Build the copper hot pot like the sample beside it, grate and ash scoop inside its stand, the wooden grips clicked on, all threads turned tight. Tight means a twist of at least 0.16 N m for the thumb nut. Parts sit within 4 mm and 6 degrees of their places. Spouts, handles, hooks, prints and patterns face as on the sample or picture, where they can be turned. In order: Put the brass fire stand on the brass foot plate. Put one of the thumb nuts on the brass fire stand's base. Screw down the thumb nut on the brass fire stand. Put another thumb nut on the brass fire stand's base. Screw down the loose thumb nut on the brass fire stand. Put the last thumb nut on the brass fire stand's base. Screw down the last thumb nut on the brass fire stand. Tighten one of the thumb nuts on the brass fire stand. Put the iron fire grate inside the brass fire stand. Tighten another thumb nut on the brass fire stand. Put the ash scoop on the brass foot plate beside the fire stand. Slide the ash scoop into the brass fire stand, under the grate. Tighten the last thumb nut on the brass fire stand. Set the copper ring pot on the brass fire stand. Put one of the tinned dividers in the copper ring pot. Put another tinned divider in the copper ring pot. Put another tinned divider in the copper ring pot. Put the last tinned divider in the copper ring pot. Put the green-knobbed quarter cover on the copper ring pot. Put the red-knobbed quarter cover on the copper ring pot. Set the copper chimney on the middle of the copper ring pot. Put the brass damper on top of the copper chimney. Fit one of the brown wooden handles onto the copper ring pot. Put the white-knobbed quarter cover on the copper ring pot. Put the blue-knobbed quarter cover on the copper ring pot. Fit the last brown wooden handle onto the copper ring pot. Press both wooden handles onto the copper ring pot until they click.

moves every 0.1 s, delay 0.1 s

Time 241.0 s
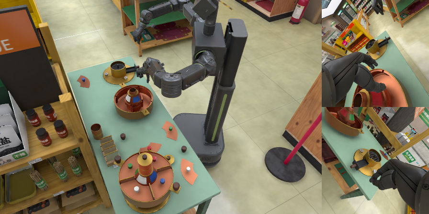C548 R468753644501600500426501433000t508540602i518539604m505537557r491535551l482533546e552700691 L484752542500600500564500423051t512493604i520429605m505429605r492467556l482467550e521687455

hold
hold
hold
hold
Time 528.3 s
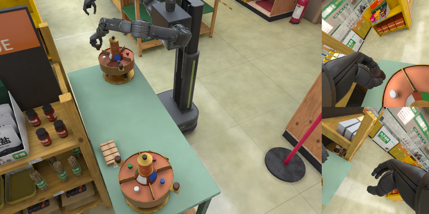C548 R391697647500600500403500477028t513519604i520560605m506560605r492534555l482532550e449661720 L404732605500600500598500479021t512478604i520445605m505445605r492464547l482465543e482671550

L527501566501508500500e490491534
L528509562501507500500t502480494i499513496e487502530
L527517555501507500500e483518521
L522524542e480533511
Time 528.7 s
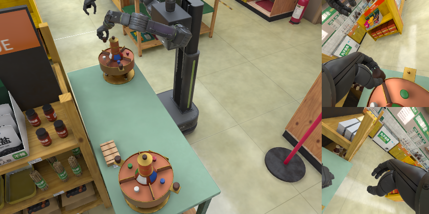C548 R391697647500600500403500477028t513519604i520560605m506560605r492534555l482532550e449661720 L412732626500600500595500470021t512478604i520445605m505445605r492464547l482465543e479668560

L516527529500504500500e481540504
L509525516e485536501
L505520508e490528499
hold
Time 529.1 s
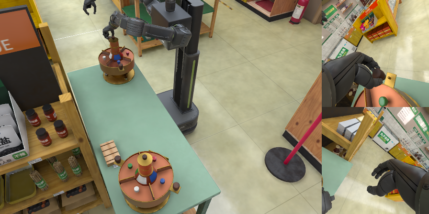C548 R391697647500600500403500477028t513519604i520560605m506560605r492534555l482532550e449661720 L418741638500600500594500465021t511479604i521445605m505445605r492464547l482465543e472680563

L503505501
hold
hold
hold
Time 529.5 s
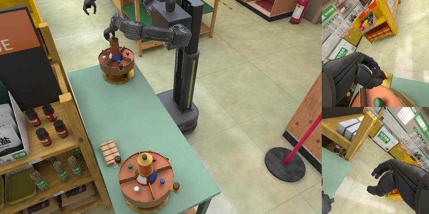C548 R391697647500600500403500477028t513519604i520560605m506560605r492534555l482532550e449661720 L419743639500600500594500465021t511479604i521445605m505445605r492464547l482465543e472682563

hold
Lt504480493
L502500499
L502500498
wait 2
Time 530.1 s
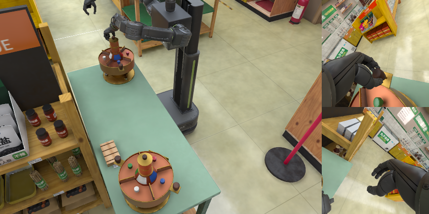C548 R391697647500600500403500477028t513519604i520560605m506560605r492534555l482532550e449661720 L419743639500600500594500465021t512479604i521445605m505445605r492464547l482465543e472682563

hold
hold
L501500499502500502500
L502501499503500504500e500509492
L502503499504500504500t504480494i497513495
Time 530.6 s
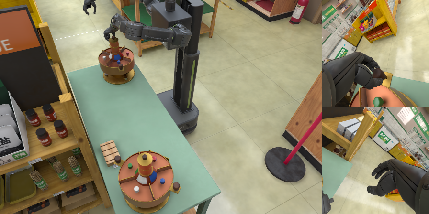C548 R391697647500600500403500477028t513519604i520560605m506560605r492534555l482532550e449661720 L419743638499600501594501465021t512479604i521445605m505445605r492464547l482465543e472682562

L502504499e499514492
L502506500e498514496
L502507500e498513497
L502507500
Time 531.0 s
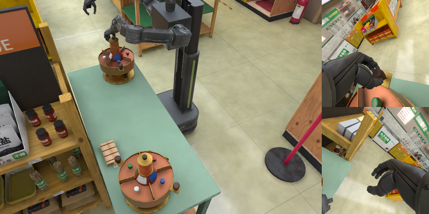C548 R391697647500600500403500477028t513519604i520560605m506560605r492534555l482532550e449661720 L419745638496600504594505465021t513479604i520445605m505445605r492464547l482465543e472686560

L502507500
L501507500
L501507500
L501507499
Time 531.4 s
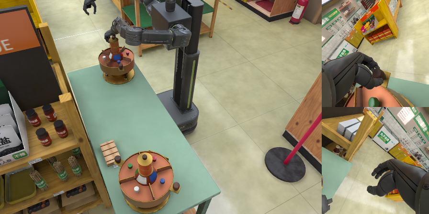C548 R391697647500600500403500477028t513519604i520560605m506560605r492534555l482532550e449661720 L419748638496600504594505465021t513479604i520445605m505445605r492464547l482465543e471688560

L502507499e498510500
L502507499e498512499
L502507499
L501499499e500499501
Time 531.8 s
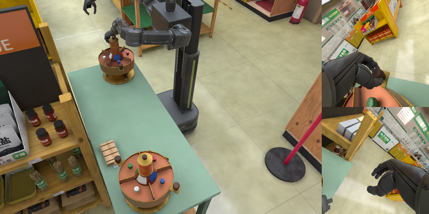C548 R391697647500600500403500477028t513519604i520560605m506560605r492534555l482532550e449661720 L419749638496600504594505465021t513479604i520445605m505445604r492464547l482465543e471691559

hold
Lt502480494m500507498
hold
hold
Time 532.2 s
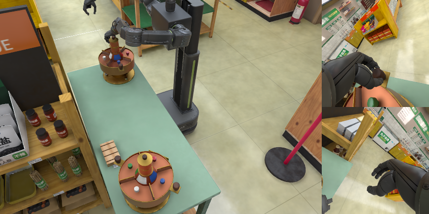C548 R391697647500600500403500477028t513519604i520560605m506560605r492534555l482532550e449662720 L419748638496600504594505465021t513479604i520445605m505445605r492464547l482465543e471690560

hold
Lt501485496i498510497m500506498
Lt500495499i499504499m500502499
Lt500501500i500499500m500499500
Lt500501500i500499500m500499500
Lt500501500i500498500m500498500
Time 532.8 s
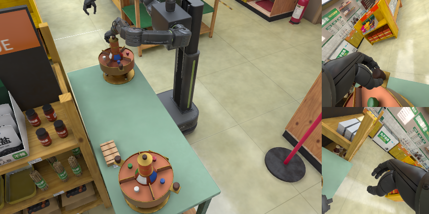C548 R391697647500600500403500477028t513519604i520560605m506560605r492534555l482532550e449661720 L419748638496600504594505465024t512480604i520443605m505444605r492464547l482465543e471690560

Lt500502500i500498500m500498500
Lt500505500i500494500m500494500r500501501l500500501
Lm500494500r500501504l501502502
Lt500503500r500501503l500501504
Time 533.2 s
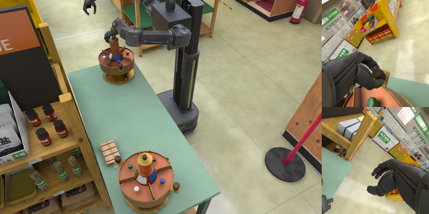C548 R391697647500600500403500477028t513519604i520560605m506560605r492534555l482532550e449661720 L419748638496600504594505465030t512483604i520440605m505441605r492464547l482465543e471690560

Lt500501500r500501506l500501503
Lr500501504
Lr500500504l500500501
Lr500500502l500500501
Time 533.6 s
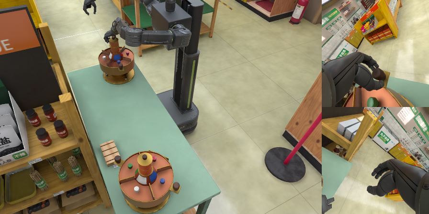C548 R391697647500600500403500477028t513519604i520560605m506560605r492534555l482532550e449661720 L419748638496600504594505465037t512486604i520437605m505436605r492466554l482467547e471690560

Ll500500501
Ll500500501
Ll500500501
Ll501500502
R503501499500499500500t500505500i500495500m500494500 L502496500
R506505498500497500500 L502489500
R511512497500493500500t500505500i500495500m500494500e494514508 L501477499
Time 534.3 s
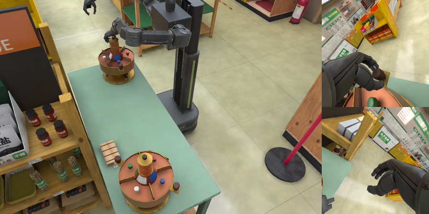C548 R391698647500600500403500476021t513522604i520556605m506555606r492534555l482532550e449662720 L419747638496600504594505465037t512486604i520437605m505436605r492466556l482467550e471689559

R517520495500488500500t500504500i500495500m500494500e493520512 L500462498
R522529494500484500500t500504500i500495500m500494500 L498450492500502500500
R527536493500480500500t499504500i500495500m500494500e494529516 L495441484500504500500
R530540491500478500500t499504500i500495500e494532516 L492440472500507500500
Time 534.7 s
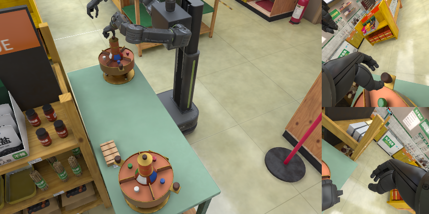C548 R397706645500600500408500461010t513527604i520550605m506548606r492534555l482532550e447669724 L418734637496600503593505464037t512486604i520437605m505436605r492466556l482467550e473682558

R532542490500477500500t500504500 L489444460500510500500
R532543490500476500500t500503499i499498499m500498499 L488454449499513500500
R533544490500476500500t501512496i498494498m499494497r500500499l500501499e496531512 L489466439499515500500
R532543491500476499500t500502500i500499500m500499500r500500501l500501500 L494478433499517499500
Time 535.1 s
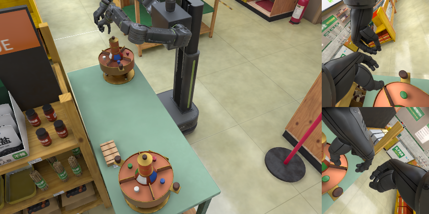C548 R406718642499600500419500441002t513531604i520546605m506545605r492534555l482532550e446676728 L414719625497600503589504454037t512486604i520437605m505436605r492466556l482467550e477679551

R531543492500477499500t501507498i500496499m500498499r500500499l500500499 L501489429499519499500
R528541493500480499500t501506498m500498499r500500498l501500498 L510498429499521499500
R524537493500483500500t500497502i500502501m500503501r500500501l500500501 L519505430499522500500e530524457
R519531494499487500500t499496502e497517503 L528511434498521500500
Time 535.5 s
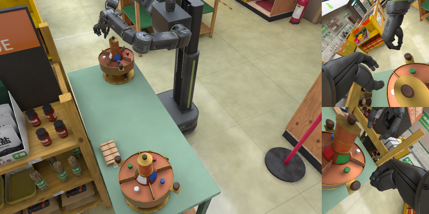C548 R416734639500600500437500422000t513536603i520544605m505544604r492534554l482533549e445686731 L415716600499600503575503434037t512486604i520437605m505436605r492466556l482467550e487687533

R513524496499491500500e497514501 L536515439498521500500
R508516498m500501500 L544519445498520499500
R504508500500498500500t500499500 L549524451498519499500
R503503500 L551529458498517499500
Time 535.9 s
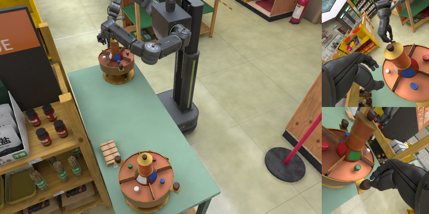C548 R419740638500600500444499417001t512533605i520546606m505547605r492534556l482533550e444689732 L425720583499600502561502421037t512486604i520437605m505436605r492466556l482467550e496692523

L550535465499515499500
L544538474499512499500
L534539482499509499500
L523536490499506499500e520514491
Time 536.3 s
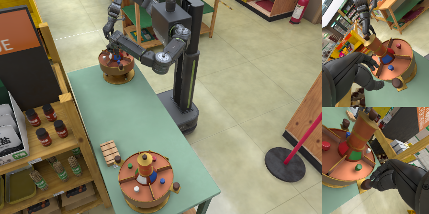C548 R419740638500600500444500417002t512532605i520546606m505547605r492534556l482533550e444690732 L440731571499600501548501412037t512486604i520437605m505436605r492466556l482467550e510700513

L513529495
L507519498
L503510499
hold
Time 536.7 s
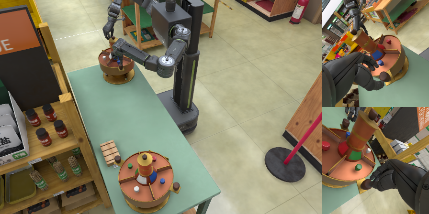C548 R419740638500600500444500417002t512532605i520546606m505547605r492534556l482533550e444690732 L444740569500600500544501410037t512486604i520437605m505436605r492466556l482467550e516704511

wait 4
L501500501
hold
hold
L501499501t500495500i500505500m500504500
hold
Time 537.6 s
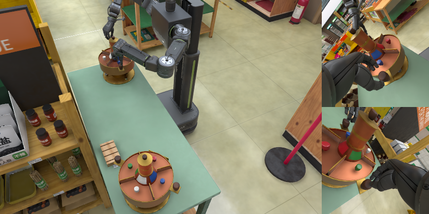C548 R419740638500600500444500417002t512532605i520546606m505547605r492534556l482533550e444690732 L444741569500600500544500410035t512485604i520438605m505437605r492466556l482467550e516705511

Li500505500m500504500
Lt500496500i500505500m500504500
Li500505500m500504500
Lt500497500i500505500m500504500
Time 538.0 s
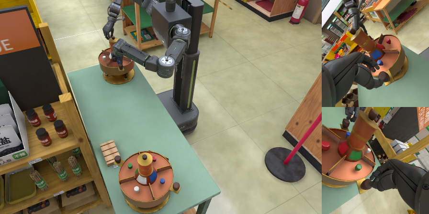C548 R419740638500600500444500417002t512532605i520546606m505547605r492534556l482533550e444690732 L444741569500600500544500410024t512480604i520444605m505442605r492466556l482467550e516705511

Lt500497500i500505500m500504500
Lt500496500i500505500m500504500
Lt500496500i499505500m500504500
Lt500496500i499504500m500504500
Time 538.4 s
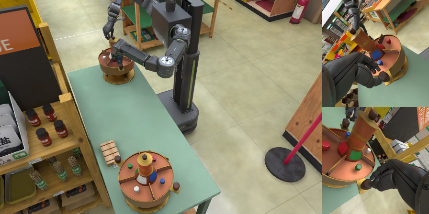C548 R419740638500600500444500417002t512532605i520546606m505547605r492534556l482533550e444690732 L444741569500600500544500410015t513476604i520450605m505447605r492466556l482467550e516705511

Lt500496500m500504500
Lt500496500m500504500
Lt500496500
Lt500499500m500499500
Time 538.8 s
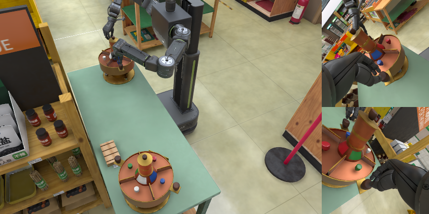C548 R419740638500600500444500417002t512532605i520546606m505547605r492534556l482533550e444690732 L444741569500600500544500410005t513471604i519453605m505452605r492466556l482467550e516705511

Lt501492497i500505498m500504498r500500499l500500499
Lt500499500i501500500m500501500r499500500l500501500
Lt500494498i500503499m500503499
Lt501486494i498506497m500506497r500500498l500500498
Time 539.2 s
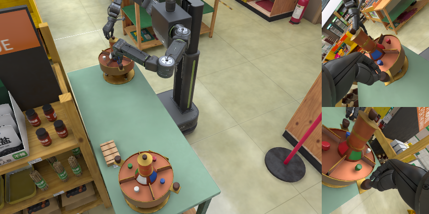C548 R419740638500600500444500417002t512532605i520546606m505547605r492534556l482533550e444690732 L444741569500600500544500410000t513467603i520455605m505454604r491466555l482467550e516705511

Lt503477489i497511495m499510494l501500498
Lt502485493i498508497m499507497r500500497l501500498
Lt501495499i499504499m500501500r500500498l501500498
Lt500508504i501497501m501496503r500500502l500500502
Lt500508503r500500502l500500502
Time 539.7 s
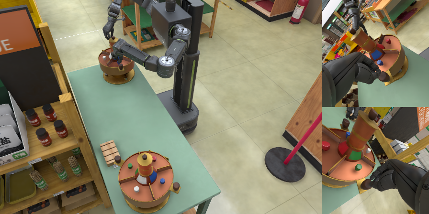C548 R419740638500600500444500417002t512532605i520546606m505547605r492534556l482533550e444690732 L444741569500600500544500410000t512462602i519456605m505456604r492467552l483467547e516705511

Li501497501
R501501500 L500501500t500502500i500499500m500499500r500500501l500500501
R500503500 L500503500
R500505500 L500505501
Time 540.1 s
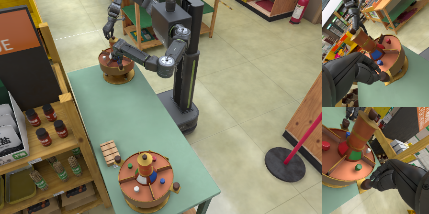C548 R419741638500600500444500417002t512532605i520546606m505547605r492534556l482533550e444690732 L444741569500600500544500410002t512468604i520453605m505454605r492467555l482467549e516705511

R500507500 L500506501
R501507501 L500507501
R501507501 L501507500
R501507501 L501507500
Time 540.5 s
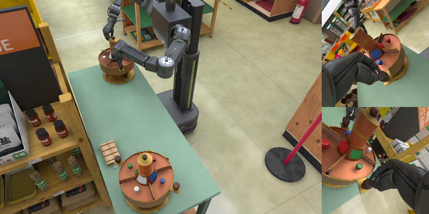C548 R419743638500600500444500417002t512532605i520546606m505547605r492534556l482533550e444691732 L443743570500600500544500410002t512468604i520453605m505453605r492467555l482467550e516706511

R501507500 L501507500
R501509500 L501509500
R500511500 L500511500t501501501
R499513500 L500513500t501497499i500502499m500502499
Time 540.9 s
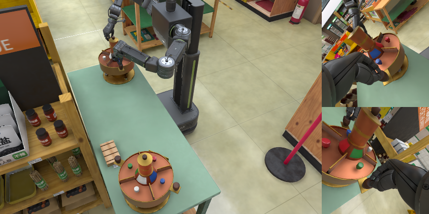C548 R419744638499600500444499417001t512532604i520546606m505546605r492534556l482533550e444691732 L444744570499600500544501410002t512468604i520453605m505454605r492467555l482467550e516706511

R499515500 L499515500t502491497i499504498m500504498r500500498l500499498
R498517500t502499501 L499517500t502487495i499507497m500506497l501500498
R498520500 L499519500t503484494i498508497m500505497r500500497l501500498
R497502499t504498501i501500499 L497502499500500499500t504482493i498510497m499505498l501500498
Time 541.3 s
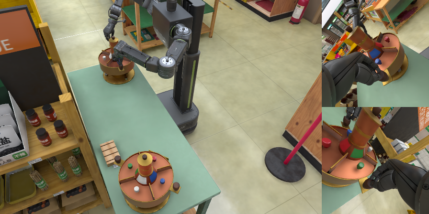C548 R419744638499600499444499417001t510533604i520547606m505546605r492534556l482533550e443691731 L444744570499600500545501411000t511467603i520453605m505457603r492467554l482467548e515707511

Lr500500498
Rt506497502i500499499m500501501 L495501501t505485494i500503499r500500498l500500498
Rt506498501 Li499504498r500500498l500500498
Rt504500500 Lt503486494r500500498
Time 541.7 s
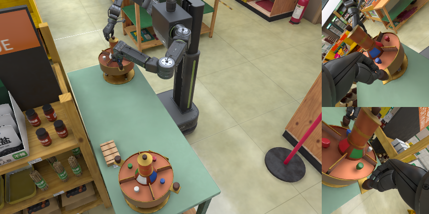C548 R418744638500600500444500417004t512531605i520547605m505547605r492534556l482533550e443691731 L443744569500600500545500411000t512462602i519459603m504457603r492467551l482467546e515707511

Lr500500498l500499498
Lt503490496i500502499m501504498r500499498
R502502501t503501500 L501501501500501500500t503494498i500501500m501502499
L501502501t502497499i500499500m500501499l500499499
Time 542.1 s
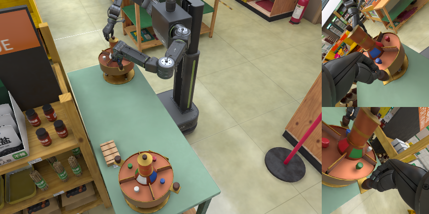C548 R418744638500600500444500417004t513531605i520547605m505547606r492534556l482533550e443691731 L443744569500600500545500411000t511462602i519458603m505457604r492466548l482466544e515707511

R502502501500499500500 L502502501t502499500i500499501m499500500r500499499
R501502500 Lt502500500i501498501r499498500l500500501
Rm500499499 L503503500501499500500t502501501r499499501
R501502499 Lm501500501r500500502l500501502
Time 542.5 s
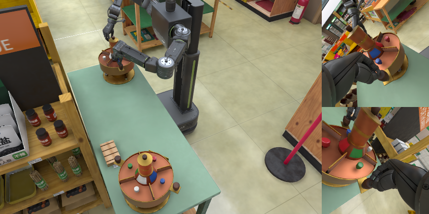C548 R418744638500600500445500417003t513532605i520547605m505547605r492534556l482533550e444691732 L443744570499600500544500410000t511463603i519458604m504456604r491465548l482466544e516707511

L503503500t502501501r500501502l500501502
Rt503501500 Lt502502501i500497501m501499500r500501502
Lt502503501r500500502l501500502
Rt503501500 Lr500500502
L502503500r500500502l501500502
Lt502503501
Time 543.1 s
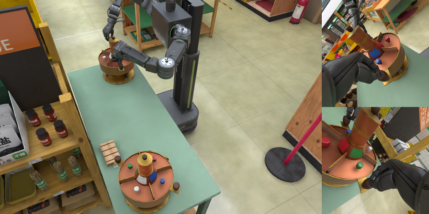C548 R418744638500600500445500417002t513532605i520547605m505546605r492534556l482533550e444691731 L444744570499600501545501411000t511463603i519457604m506454604r492466552l482466547e516707511

R501499499t503494500i500506500m500507500 L502499500t502506502i501495502m500497502r500500501
R501493499t503486500i500512500m500512500 L502492500t501519503i502482503m500484503r500500501l500500501
R500482500t502478500i500516501m500516501 L502483497500498500500t501533502i502473502m501470501r500500502l500500501
R497469502t499480500i500517501m500517501 L501473493500495500500t500533500i500469499m500470499l500500501
R486465506t498483499i500517500m500517500 L501474485499489500500l500500501
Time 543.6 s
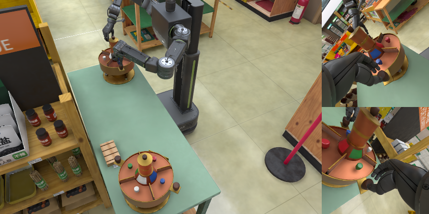C548 R418742638500600500445500417026t515519605i520558605m505558605r492534556l482533550e444691731 L444742569500600501545501411029t512481606i521440607m506438607r492466554l482467549e516706511

R468470510t498485500i500517500m500517500 L501486475499483500500r500501501
R453480514t498490500e499495497 L500500467500478500500e523495493
R445491516t499495500e497496496 L500511463500475500500
R447499515 L500516462500474500500
